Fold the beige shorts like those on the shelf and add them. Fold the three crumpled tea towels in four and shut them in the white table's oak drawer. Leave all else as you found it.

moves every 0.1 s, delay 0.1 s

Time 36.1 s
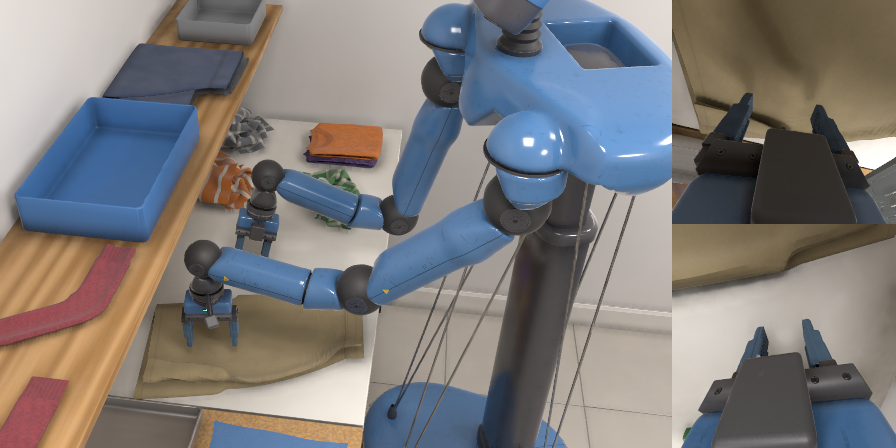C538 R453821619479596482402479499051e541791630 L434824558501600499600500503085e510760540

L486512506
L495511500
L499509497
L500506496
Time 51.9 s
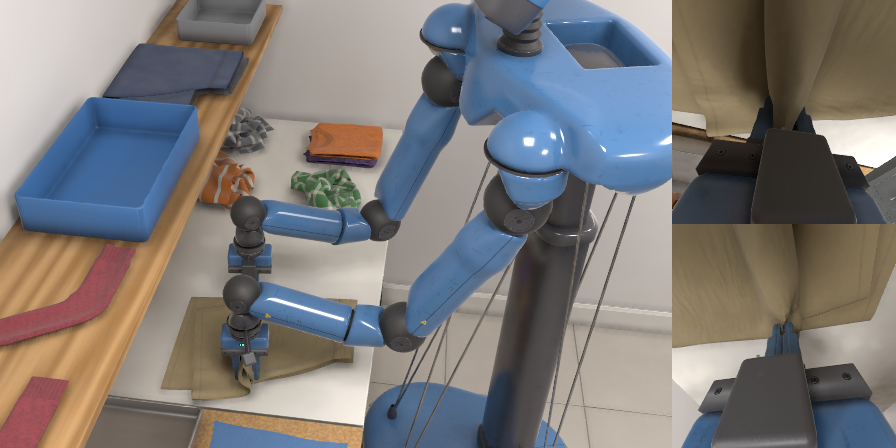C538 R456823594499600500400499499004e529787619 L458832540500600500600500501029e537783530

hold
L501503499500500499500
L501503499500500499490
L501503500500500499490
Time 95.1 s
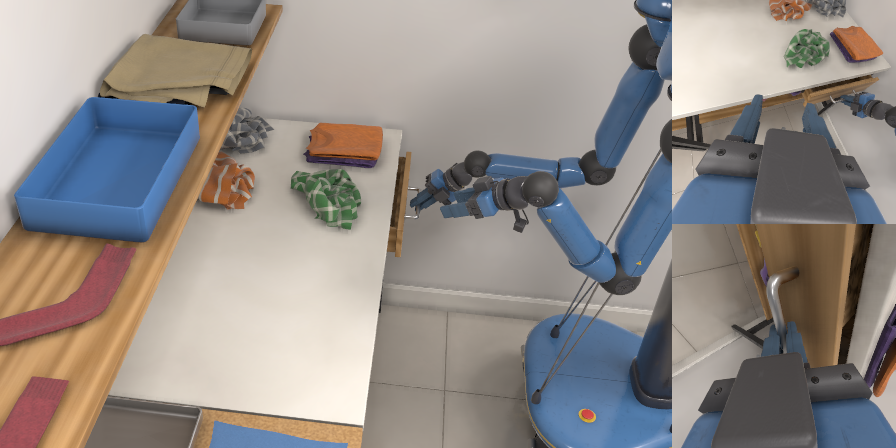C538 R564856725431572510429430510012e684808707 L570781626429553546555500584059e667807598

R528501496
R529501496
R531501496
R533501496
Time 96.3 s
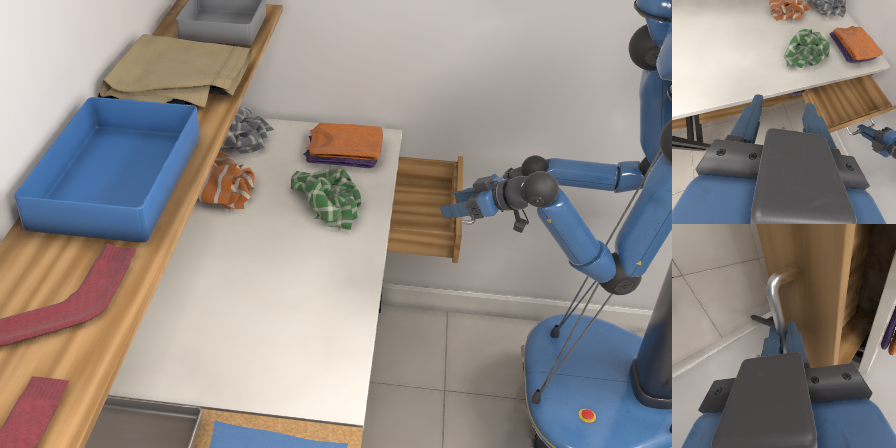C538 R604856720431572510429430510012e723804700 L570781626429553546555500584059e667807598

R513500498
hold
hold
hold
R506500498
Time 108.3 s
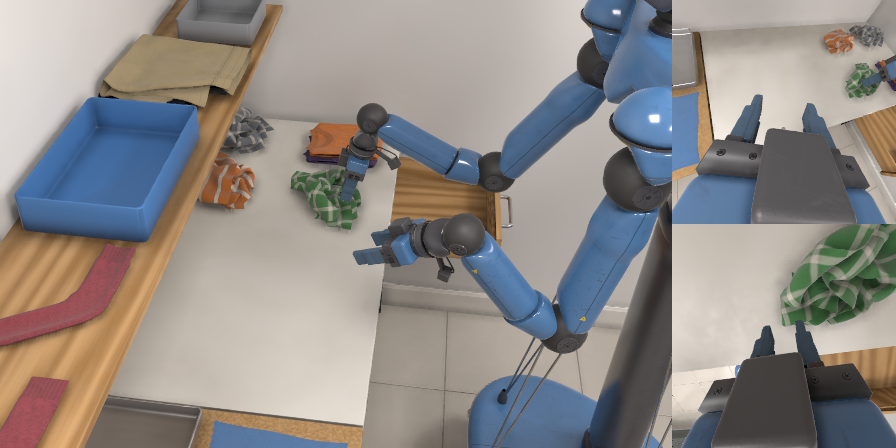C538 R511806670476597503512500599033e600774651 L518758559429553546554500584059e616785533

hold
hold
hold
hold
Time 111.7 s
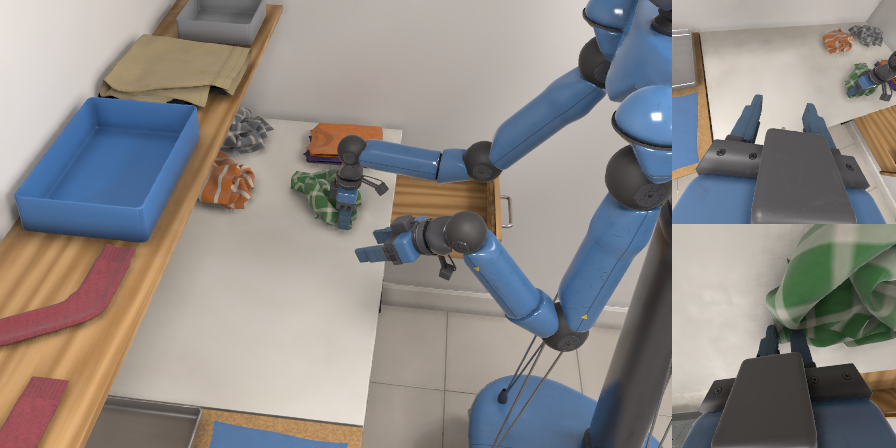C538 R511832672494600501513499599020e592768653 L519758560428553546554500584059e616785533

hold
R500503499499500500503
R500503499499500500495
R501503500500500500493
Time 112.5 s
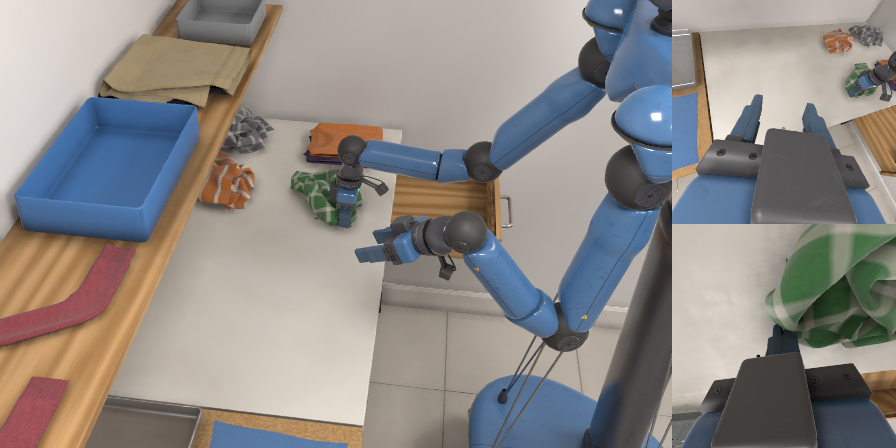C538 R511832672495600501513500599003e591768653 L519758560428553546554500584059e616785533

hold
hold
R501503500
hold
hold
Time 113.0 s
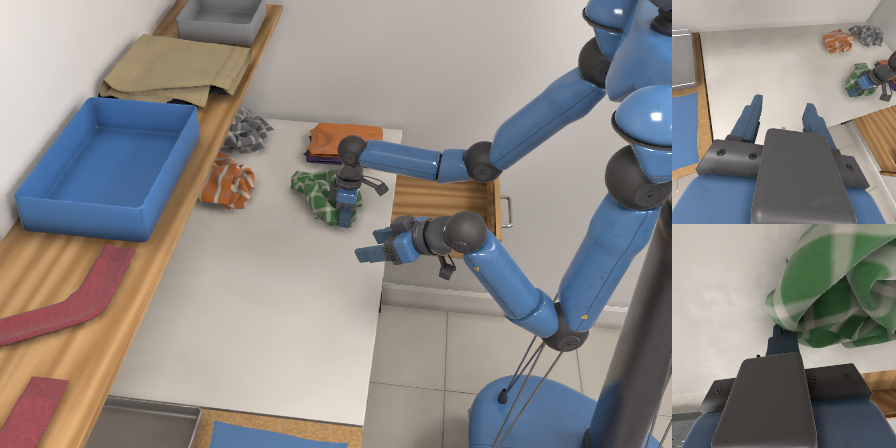C538 R511832672494600501513500599002e592768653 L519758560428553546554500584059e616785533

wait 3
R501498499
R501493499500500502500
R500485498500500504500
R500478497500500504500
R500473497500500505500
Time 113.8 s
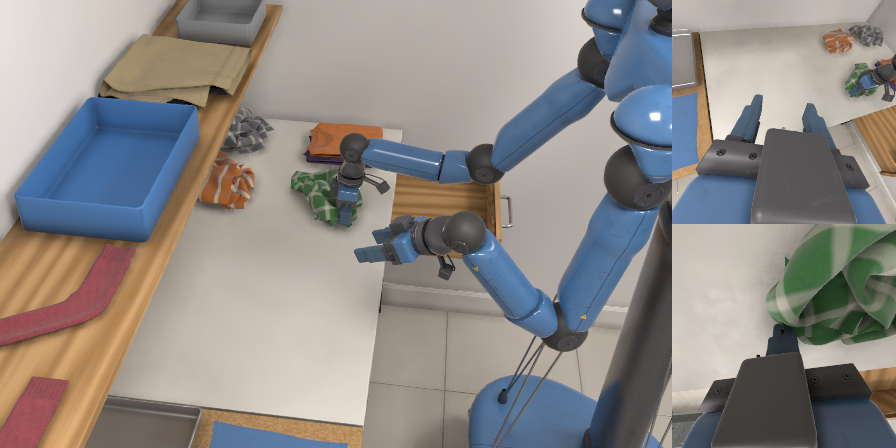C538 R511827671491600501513500599002e595770652 L519758560429553546554500584059e616785533

R501473497501500505500
R500473497501500505500
R500472497501500505500
R500474497500500505500
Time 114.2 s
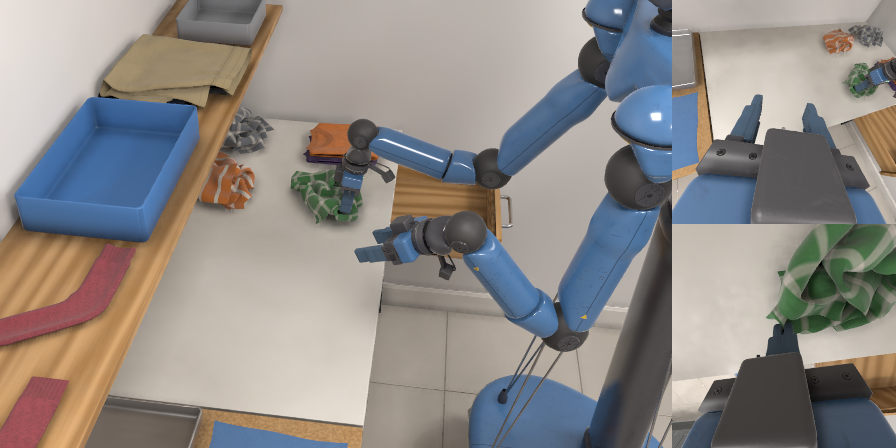C538 R511817670484599502513500599002e597772651 L519758560429553546554500584059e616785533

R500476497500500505500
R500482498500500504500
R500488499
R500494499500500501500
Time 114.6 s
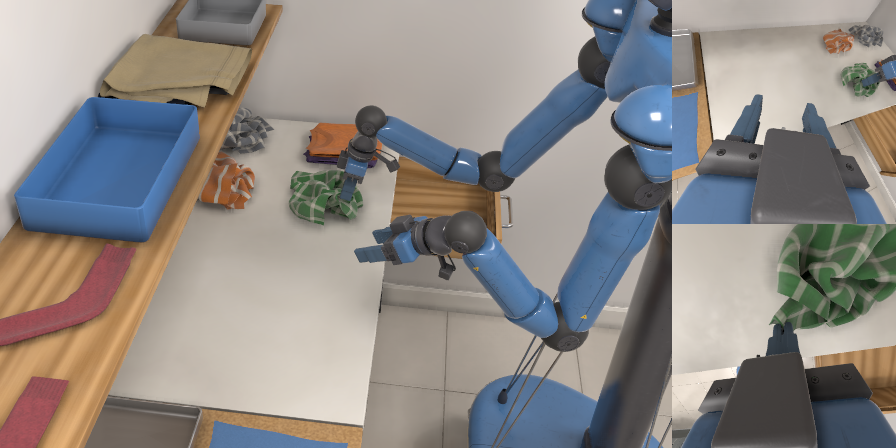C538 R511807669477597503514500599002e599773650 L519758560429553546554500584059e616785533

hold
R500500500
hold
hold
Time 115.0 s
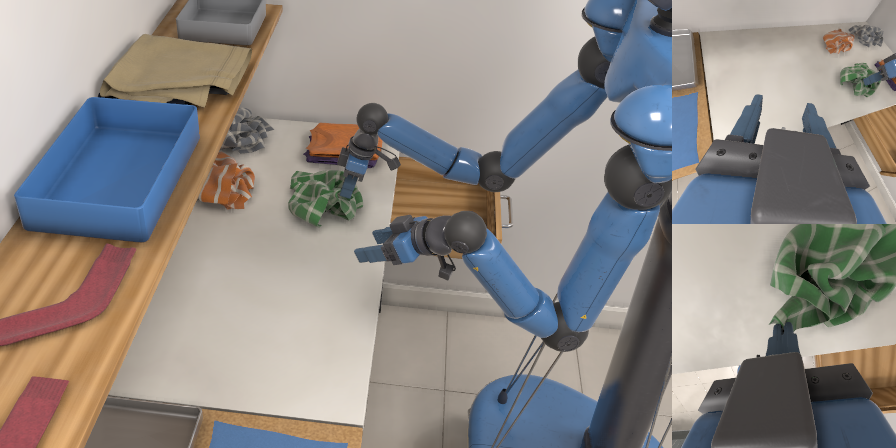C538 R511805669476597503514501599002e599773650 L519758560429553546554500584059e616785533

hold
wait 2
R499491498501499502500 L501501500500501500500
R499482496501499504500 L503501501500502500500
R498472494501498507500 L504502502500502500500
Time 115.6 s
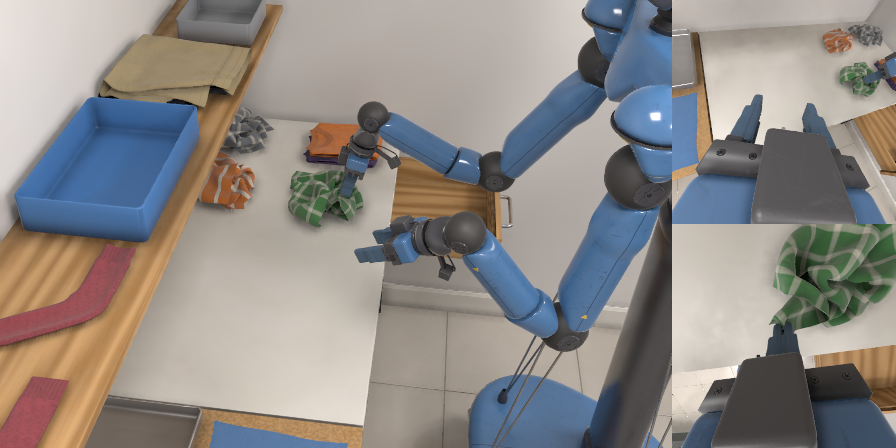C538 R510803668474596503513500599002e599773650 L519758560429553546555500584059e616785533

R497463492500498510500 L505503502500503500500
R497457490500498511500 L506505503500504500500
R497454489501498512500 L506505503500504500500
R496453488501498512500 L506506503500504500500
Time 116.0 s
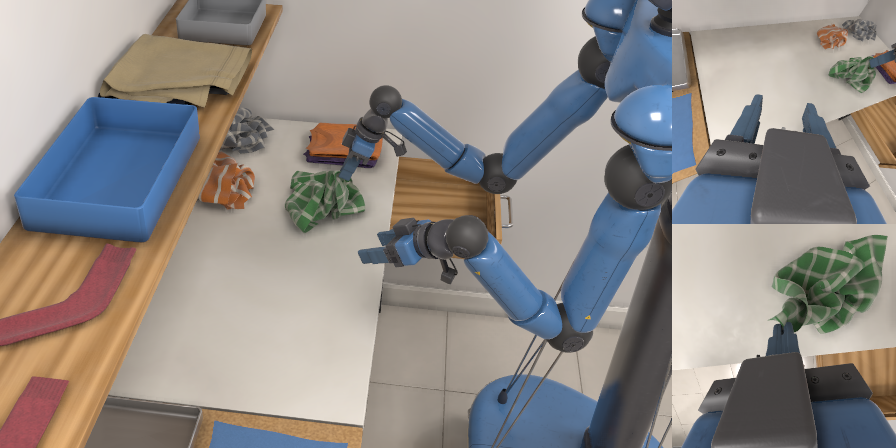C538 R509783664457590504510501600002e600774649 L522760561432553550559500580059e619786533

R496454487501498512500 L506506503500505500500
R496454486501497513500 L506507503500505500500
R496454485501497513500 L506507503500504500500
R496455485501498512500 L506507503500504500500
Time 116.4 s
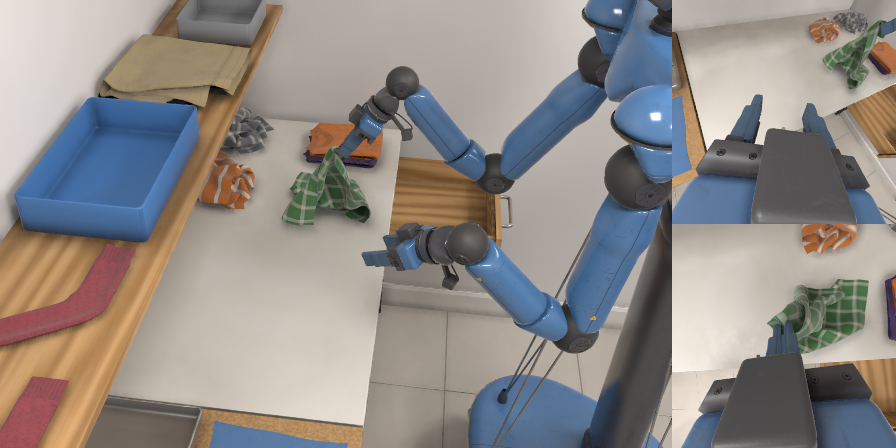C538 R507766659443582503506500600002e598773648 L524763563435553554564500577059e621786533

R496455484501498512500 L505507503500505500500
R497456483500497511500 L505508503501505500500
R497456482499497510500 L505508503501504500500
R496456481499497509500 L505508503500504500500
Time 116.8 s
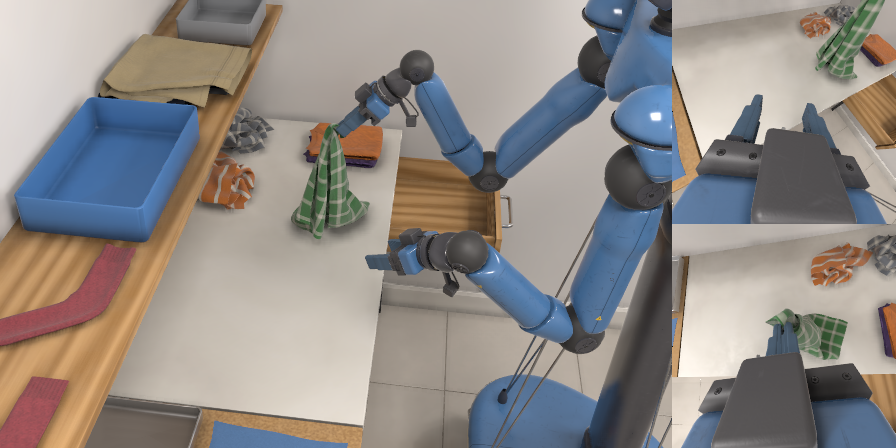C538 R505744650428569501503501600002e592769645 L527767564439553560570500571059e624786533

R496456480500496509500 L506509503500505500500
R496457480500496509500 L506509502501505501500
R495457478499496510500 L505510502501505501500
R495457477499497510500 L505510503501505500500
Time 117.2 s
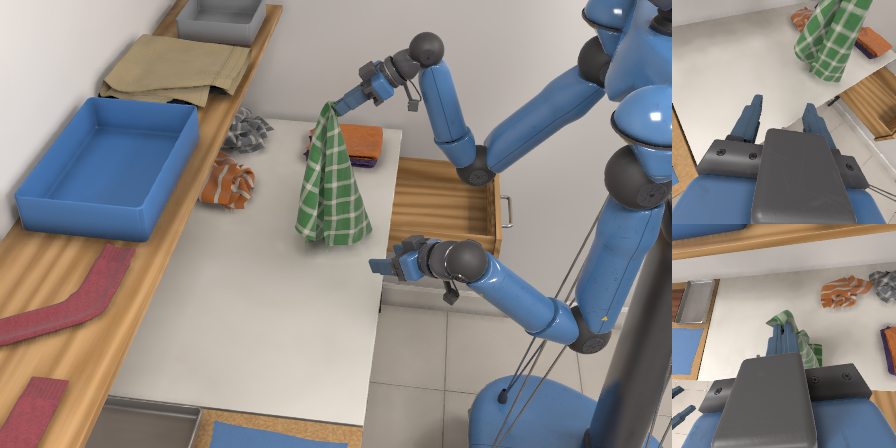C538 R503724641419559497497501600002e584763642 L529771565443551564575500566059e628786533

R495457476500497510500 L505511503500504500500
R495457476500497509500 L505512503500504501500
R496458475499497509500 L505511503501505501500
R496461475499496509500 L504511503501504500500
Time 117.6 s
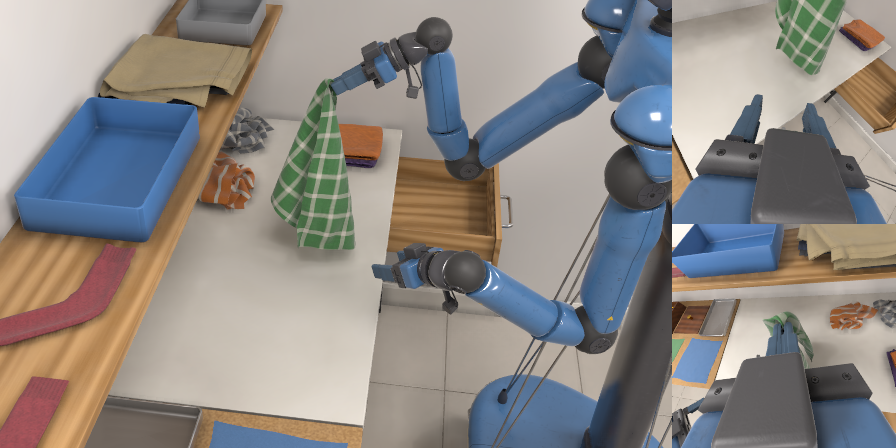C538 R501708632413549494493501600002e578757638 L531776567447551568579500561059e630786533

R496465478500497508500 L504510502500504500500
R497472483500498507500 L504508502500503500500
R498481488500498505500 L502506502500502500500
R499490494
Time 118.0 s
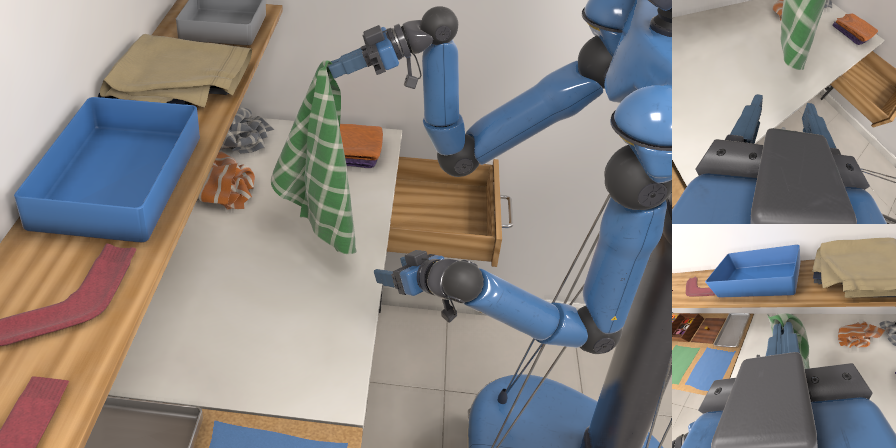C538 R499694623408538490489500599002e572749631 L532780567451550571582500557059e632786533

hold
R500500500
hold
hold
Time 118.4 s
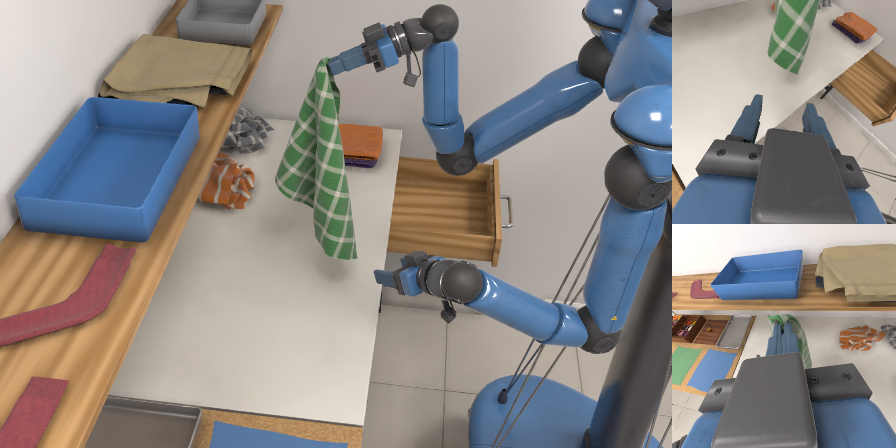C538 R499693622408538489489500599002e572749631 L532780568451550571582500557059e632786533

hold
hold
hold
hold
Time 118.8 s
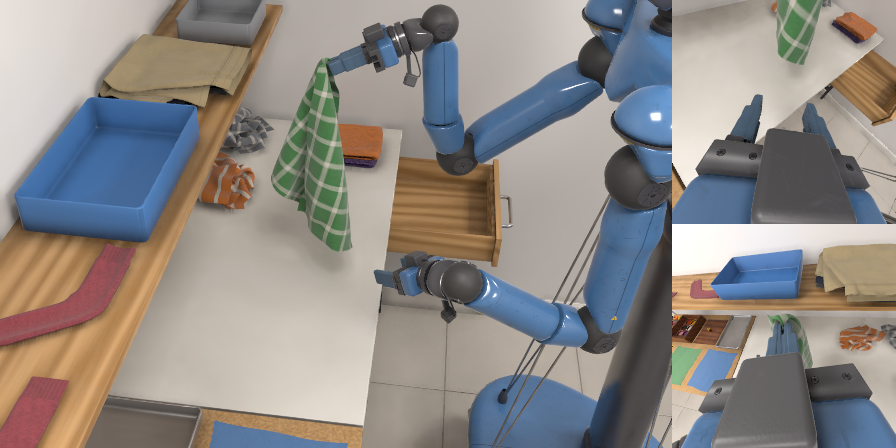C538 R499693622408538490489500599002e572749631 L532780568451550571582500557059e632786533

hold
hold
hold
hold
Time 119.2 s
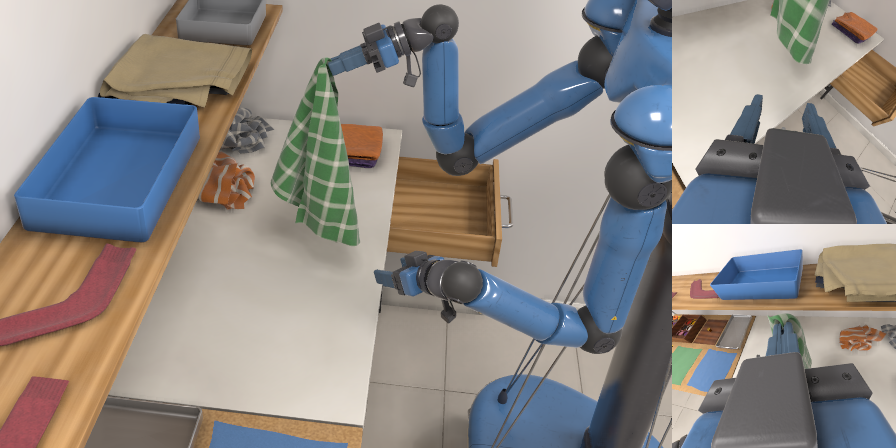C538 R499693622408538490489500599002e572749631 L532780568451550571582500557059e632786533

hold
hold
hold
hold
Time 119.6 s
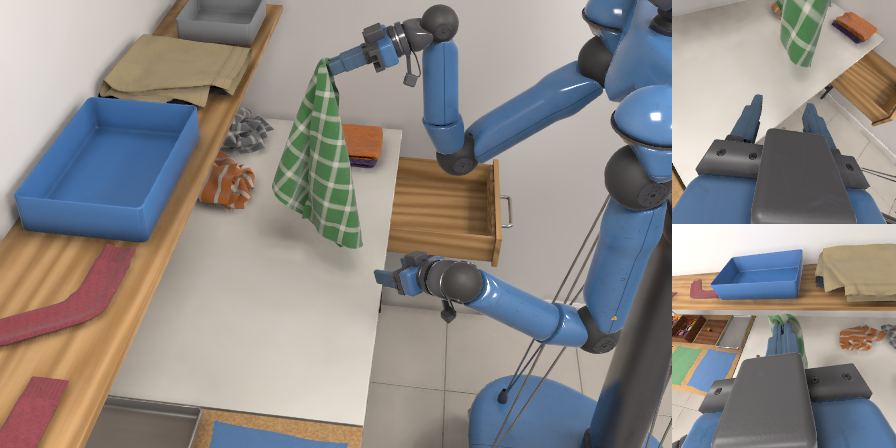C538 R499693622408538490489500599002e572749631 L532780568451550571582500557059e632786533

hold
hold
hold
hold
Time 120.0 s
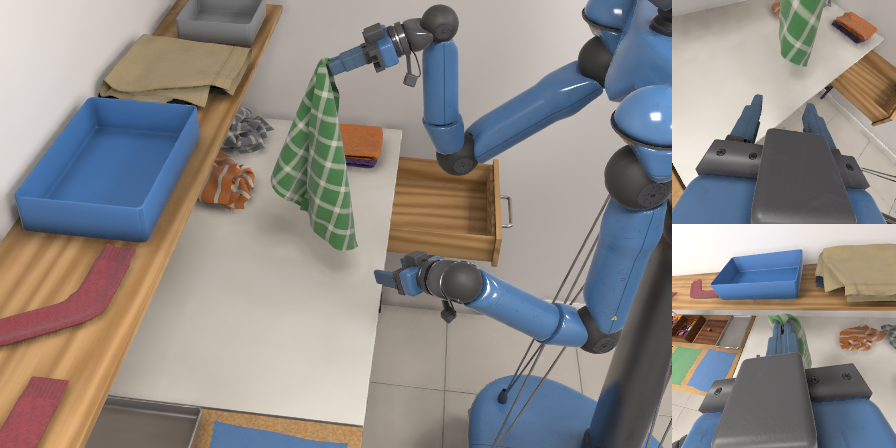C538 R499693622408538490489500599002e572749631 L532780568451550571582500557059e632786533

hold
hold
hold
hold
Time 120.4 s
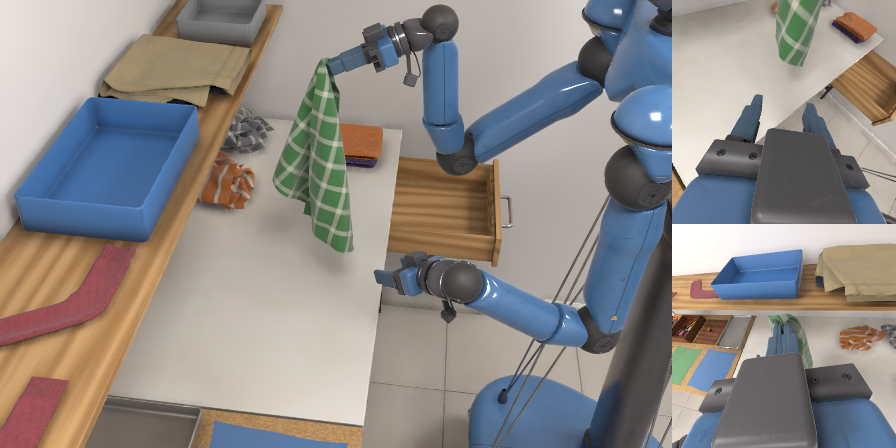C538 R499693622408538490489500599002e572749631 L532780568451550571582500557059e632786533

hold
hold
hold
hold
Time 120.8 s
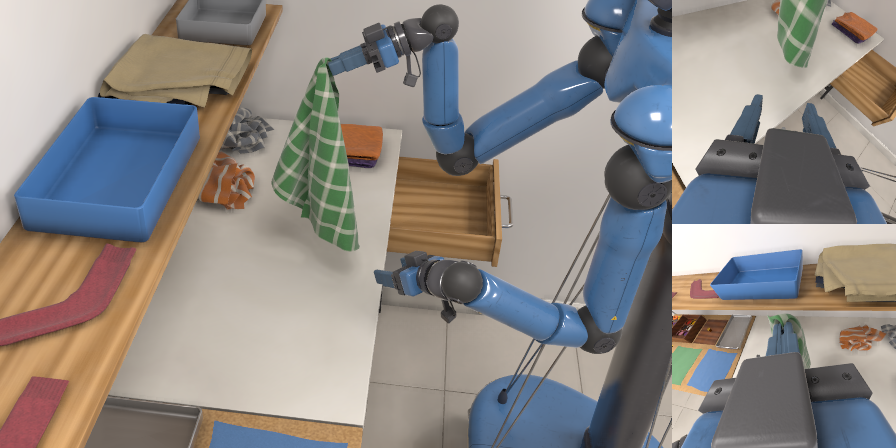C538 R499693622408538490489500599002e572749631 L532780568451550571582500557059e632786533

hold
hold
hold
hold
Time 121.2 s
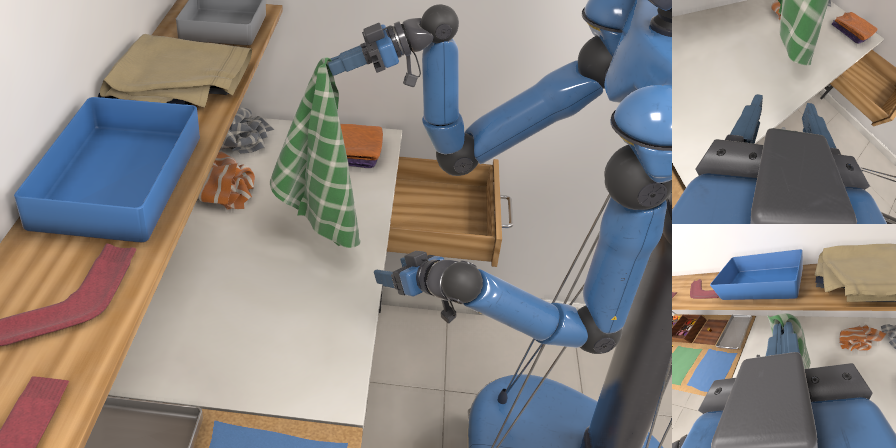C538 R499693622408538490489500599002e572749631 L532780568451550571582500557059e632786533

hold
hold
hold
hold
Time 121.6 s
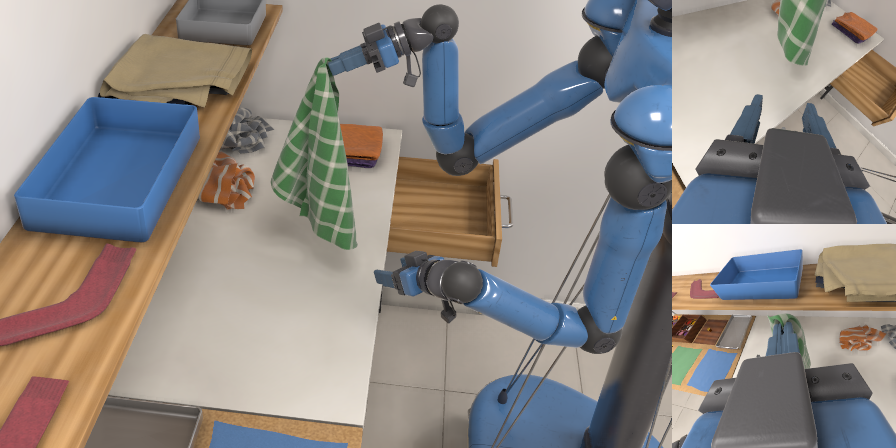C538 R499693622408538490489500599002e572749631 L532780568451550571582500557059e632786533

hold
hold
hold
hold
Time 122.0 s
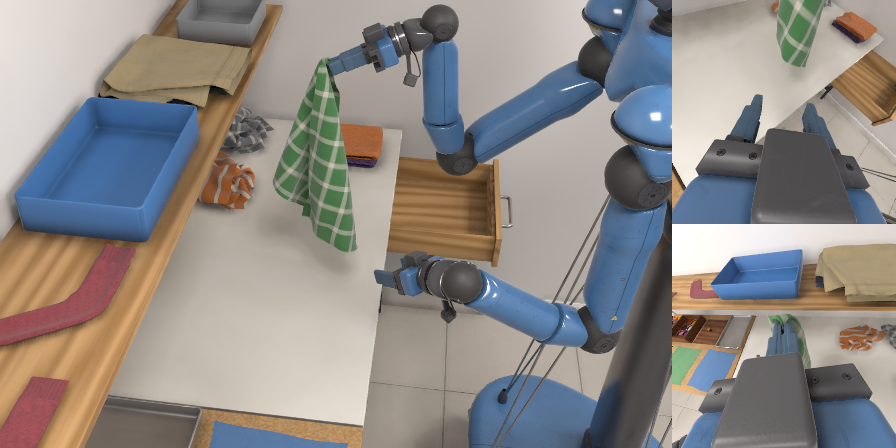C538 R499693622408538490489500599002e572749631 L532780568451550571582500557059e632786533

hold
hold
hold
hold
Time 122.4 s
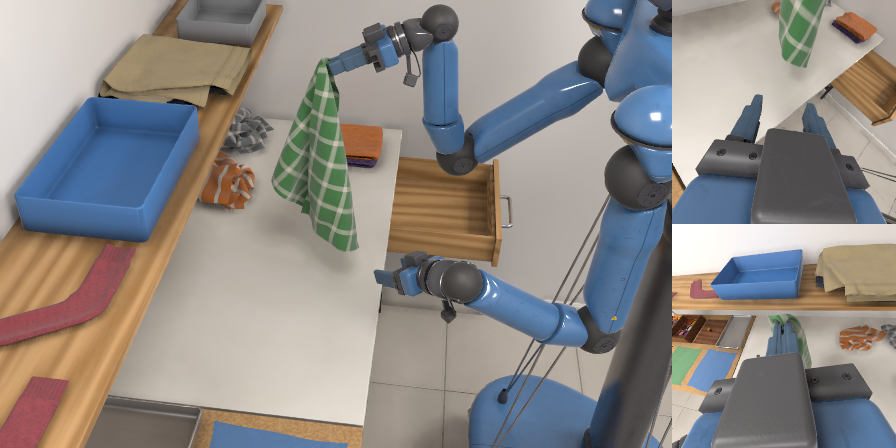C538 R499693622408538490489500599002e572749631 L532780568451550571582500557059e632786533

hold
hold
hold
hold
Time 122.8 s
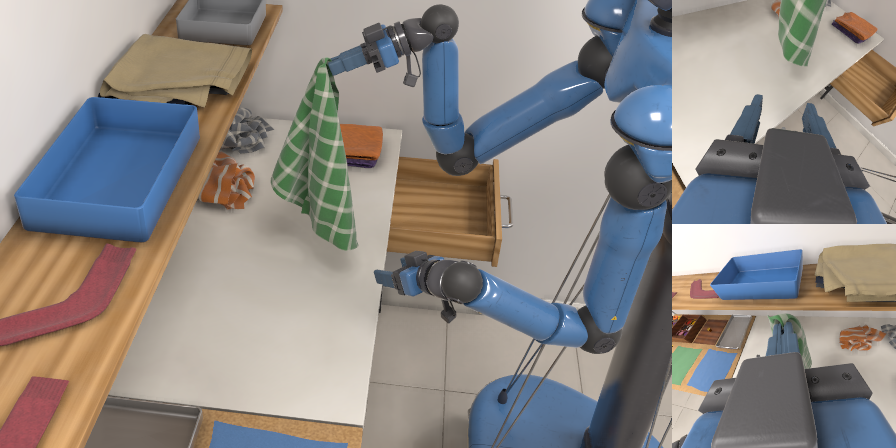C538 R499693622408538490489500599002e572749631 L532780568451550571582500557059e632786533

hold
hold
hold
hold
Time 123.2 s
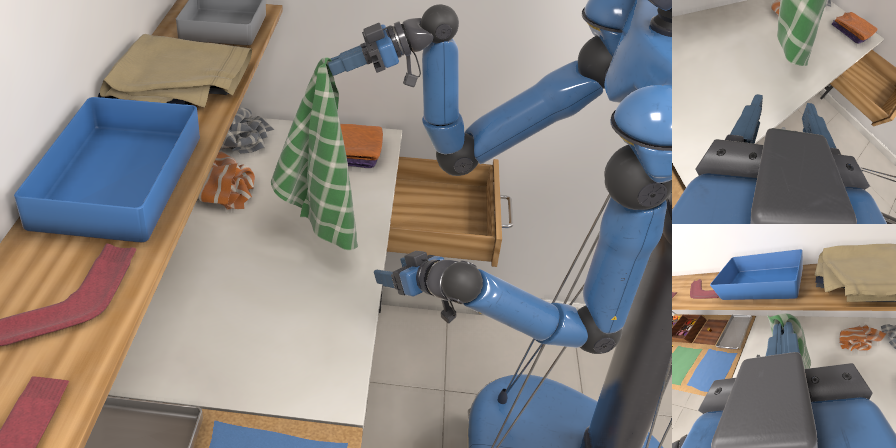C538 R499693622408538490489500599002e572749631 L532780568451550571582500557059e632786533

hold
hold
R500499500500502500500 L500499500501501500500
R500500500500504500500 L499497500501502500500
R499500500500506500500 L496496500500503501500
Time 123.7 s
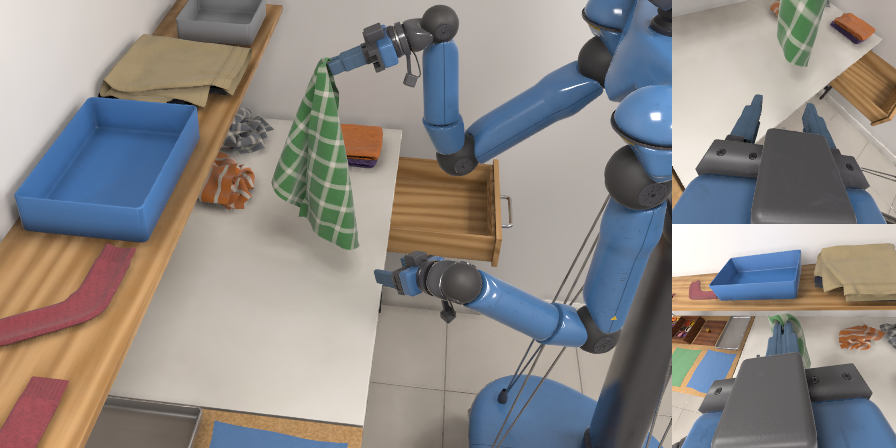C538 R499693622408538491491500600002e572749630 L532780568452550572583500556059e632786533

R499500500500508500500 L495495500501503501500
R500499500500509500500 L495494501501503500500
R500499500500510500500 L495493501501504500500
R500499500500510500500 L494493501501504501500
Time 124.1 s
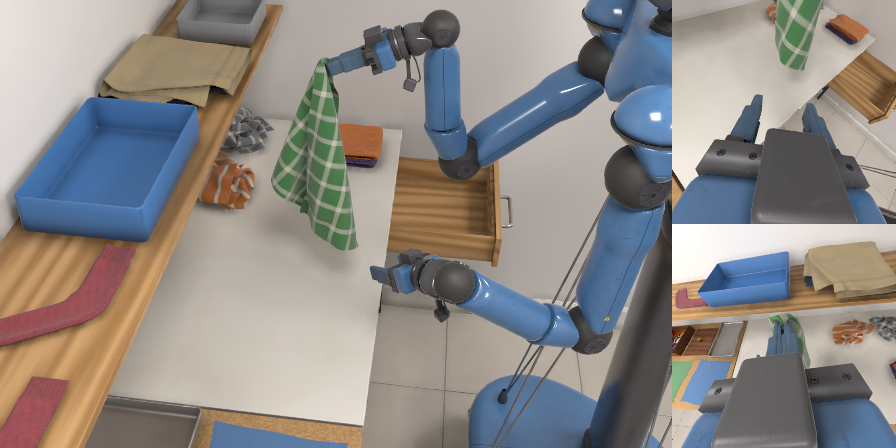C538 R499693622408538503503500600002e572748626 L530777568455549575585500552059e628786533

R500500500500511500500 L494494501501504501497
R499500500500511500500 L495493501501504501500
R500499500500510500500 L495493501501504500500
R500499500500510500500 L494494501501504500500
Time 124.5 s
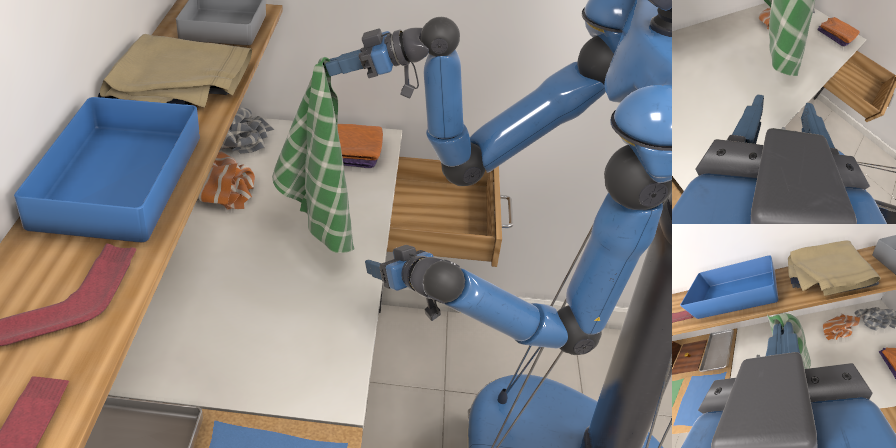C538 R499693622410538519520500598002e573747618 L527774568460547578589500546056e620786532

R500500500499511500500 L494493502502504501500
R500500500500511500500 L495493502501504501500
R500499500500511500500 L495493501501504501500
R500499500500510499500 L494493501501504500497
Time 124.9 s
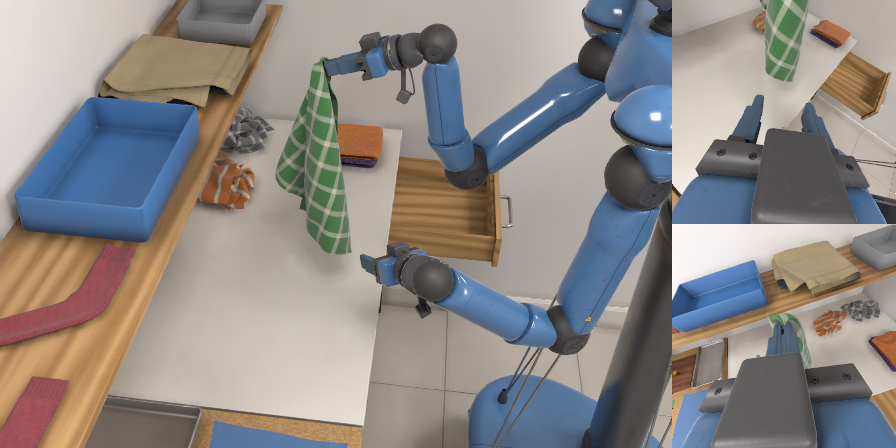C538 R498693622413538531534500594002e574746614 L525772569464545581591500541056e616785531

R501500500500510499500 L494493501501504500500
R501500500500511500500 L495493501501504500500
R500500500500511500500 L495493501501504501496
R500500500500510500500 L495493501502504501500
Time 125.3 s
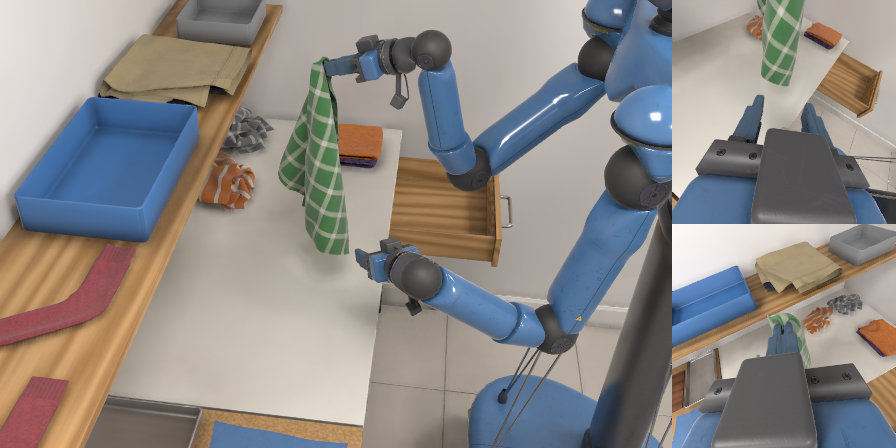C538 R499693622420539545549500587002e574744609 L522769570469544584594499535052e610784530

R501500500500510500500 L494494501502504500500
R501499499500510500500 L494494501501504500500
R501499499499510500500 L494493501501504501500
R501500500499510500500 L495493501501503501500
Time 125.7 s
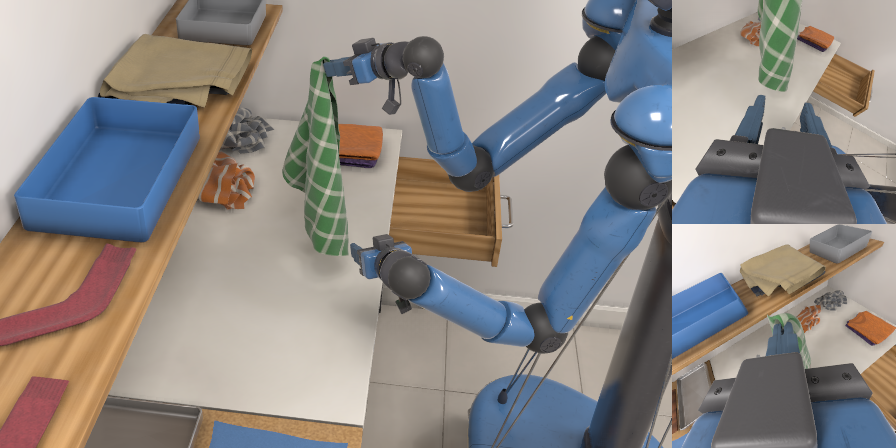C538 R499693622429540558563501578002e574741605 L519766570474541587596500528052e603782529

R501500500500509499500 L496494500501503501500
R501499500500507499500 L497496500501503500500
R501499500500505500500 L498497500500502500500
R501500500 L499498501
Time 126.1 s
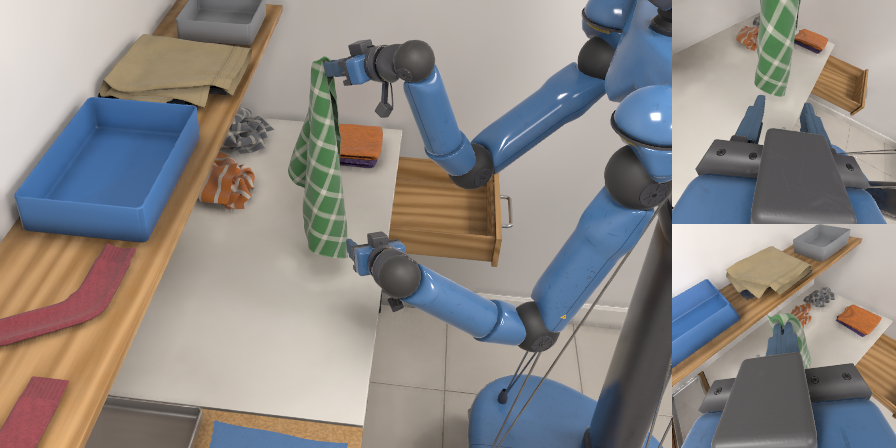C538 R499693622435541564571500571002e574738603 L518764570477540589597500525052e600781528

hold
hold
hold
hold
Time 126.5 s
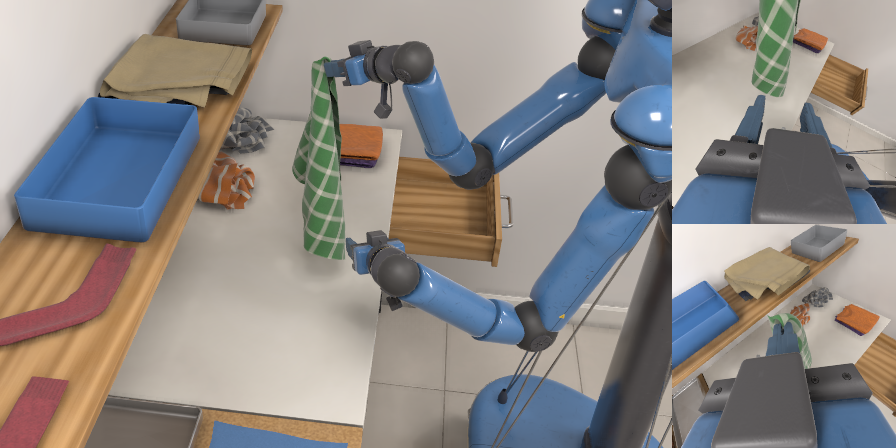C538 R499693622436540565571500570002e574738603 L518764571478541589597500525052e599780528

hold
hold
hold
hold
